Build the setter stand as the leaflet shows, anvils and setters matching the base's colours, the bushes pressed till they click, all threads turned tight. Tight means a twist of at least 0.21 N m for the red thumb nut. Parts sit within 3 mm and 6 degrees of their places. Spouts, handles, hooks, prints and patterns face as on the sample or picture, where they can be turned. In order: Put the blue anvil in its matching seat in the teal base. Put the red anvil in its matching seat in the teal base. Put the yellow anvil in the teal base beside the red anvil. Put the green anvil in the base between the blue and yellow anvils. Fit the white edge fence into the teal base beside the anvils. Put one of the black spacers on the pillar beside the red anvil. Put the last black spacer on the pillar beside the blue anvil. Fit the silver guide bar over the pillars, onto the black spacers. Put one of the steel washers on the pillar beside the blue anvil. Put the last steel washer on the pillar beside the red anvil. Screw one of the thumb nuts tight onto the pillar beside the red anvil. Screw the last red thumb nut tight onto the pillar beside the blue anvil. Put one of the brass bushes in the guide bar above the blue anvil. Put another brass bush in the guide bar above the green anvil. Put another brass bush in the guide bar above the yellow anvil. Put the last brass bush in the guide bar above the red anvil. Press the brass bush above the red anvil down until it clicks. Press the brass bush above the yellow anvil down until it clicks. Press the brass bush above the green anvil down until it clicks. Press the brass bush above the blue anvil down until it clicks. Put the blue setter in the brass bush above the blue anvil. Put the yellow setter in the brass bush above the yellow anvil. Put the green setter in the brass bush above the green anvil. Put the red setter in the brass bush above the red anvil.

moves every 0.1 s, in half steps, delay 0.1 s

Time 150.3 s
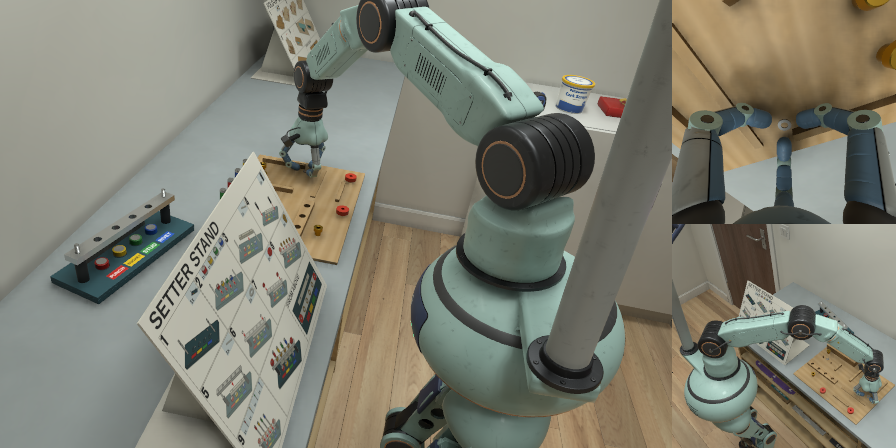C534 R497670562499600501458499591031t500477632i520511632m480512633e530557498

R500504500
hold
hold
Rt500504500i496498500m504498500
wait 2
Rt500503500i496498500m504498500
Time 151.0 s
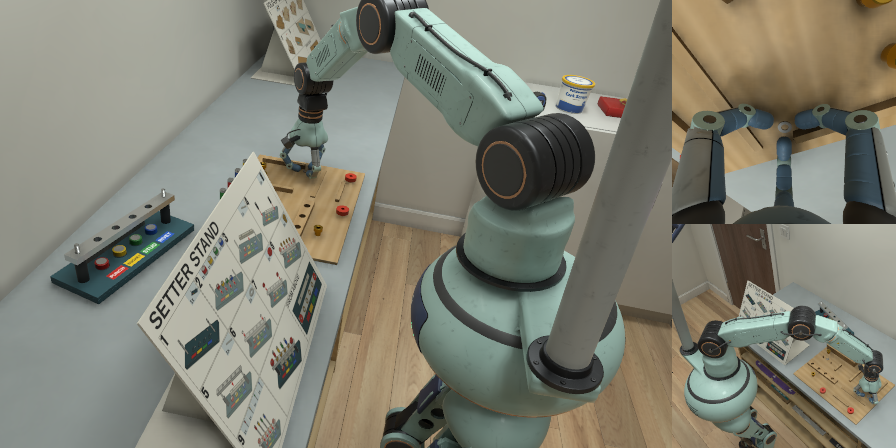C534 R497671562499600501458499591026t500479632i518510632m482511632e530558498

Rt500503501m504498501
Rt500503501i496498501m504498501
Rt500504500i496498500m504497500
Rt500504500i496498500m504497500
Rt500504500i496497500m504497500
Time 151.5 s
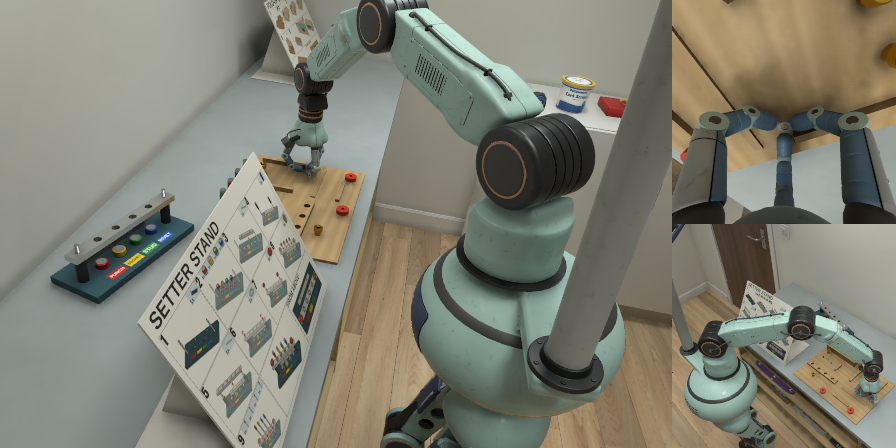C534 R497671562499600501458499591016t500483633i513508633m486508633e530557498

Rt500504500i496498500m504497500
Rt500504500i496497500m504498500
Rt500501499i498499499m502499499
Rt500501498i497498497m503498497
hold
